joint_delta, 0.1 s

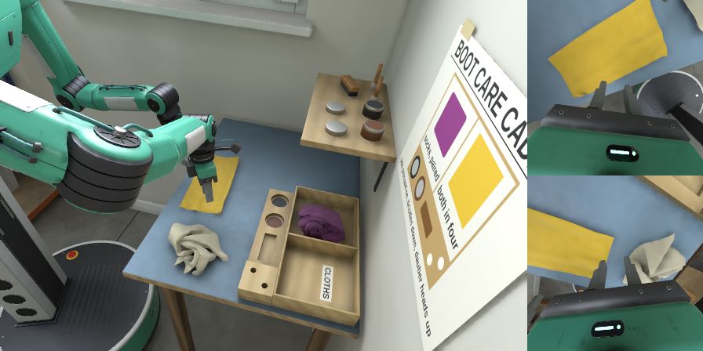R joints 68 18 -106 86 -117 73 64, 547 -57 91, 7 -12 -99, 22 -97 13, 33. L joints 5 12 -29 108 11 -89 -22, 486 110 91, 27 -12 -96, -79 -59 -15, 33. Torso joints 841. Base. Camera 576 -695 731, 15 73 -66, 99 -14 7

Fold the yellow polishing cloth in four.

R496499513478525502502500 L503479498491486483528500 B500500500
